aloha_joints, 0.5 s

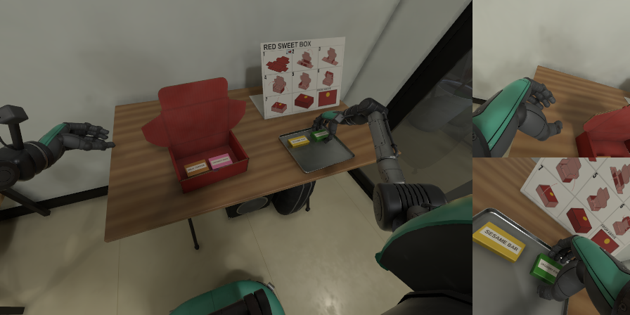R joints 35 37 17 56 46 -63 -38, 560 -575 727, 1 0 -100, 100 2 1, 58, tips 15 9 125, 21 83 125, 4 83 126, -13 84 122, -27 83 109. L joints 23 38 -15 110 44 -48 65, 591 162 873, 28 -76 -59, -93 -36 2, 36, tips 15 -21 124, 21 -72 125, 4 -72 125, -12 -73 122, -28 -75 109. Torso joints 203. Base. Head -20 41. Camera 153 -28 1245, 58 -25 -77, -33 -94 6
[0.396, 0.666, -0.256, 1.918, 0.772, -0.830, 1.133, 0.37, 0.015, -0.021, 0.124, 0.021, -0.072, 0.125, 0.004, -0.072, 0.125, -0.012, -0.073, 0.122, -0.028, -0.075, 0.109, 0.616, 0.652, 0.302, 0.978, 0.796, -1.105, -0.662, 0.61, 0.015, 0.009, 0.125, 0.021, 0.083, 0.125, 0.004, 0.083, 0.126, -0.013, 0.084, 0.122, -0.027, 0.083, 0.109, 0.203, 0.000, 0.000, 0.000, -0.341, 0.722]

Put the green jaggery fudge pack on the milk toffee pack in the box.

[0.396, 0.666, -0.256, 1.918, 0.771, -0.830, 1.133, 0.37, 0.015, -0.022, 0.124, 0.021, -0.072, 0.126, 0.004, -0.072, 0.125, -0.012, -0.073, 0.122, -0.028, -0.075, 0.109, 0.619, 0.649, 0.299, 0.965, 0.796, -1.093, -0.670, 0.44, 0.015, 0.017, 0.125, 0.021, 0.073, 0.125, 0.004, 0.072, 0.126, -0.013, 0.074, 0.122, -0.027, 0.074, 0.109, 0.203, 0.000, 0.000, 0.000, -0.341, 0.722]
